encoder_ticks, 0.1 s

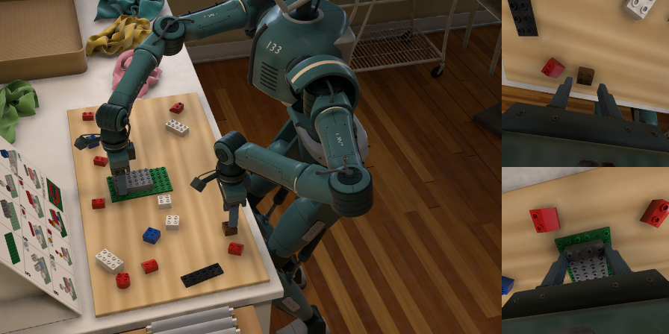R joints 90 -13 -112 45 -74 76 53, 527 83 838, 0 -1 -100, 3 -100 1, 63. L joints 86 84 -97 138 -98 83 -125, 288 301 869, 0 0 -100, -1 -100 0, 46. Torso joints 346. Base. Camera 584 1429 2035, -22 -72 -66, -96 27 3
3077,1904,775,2558,1208,2909,2655,63,3025,3000,947,3621,930,2992,623,46,346,0,0,2048

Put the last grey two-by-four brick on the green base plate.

3067,1900,772,2549,1207,2906,2650,50,3016,2996,942,3616,918,2983,629,46,345,0,0,2048
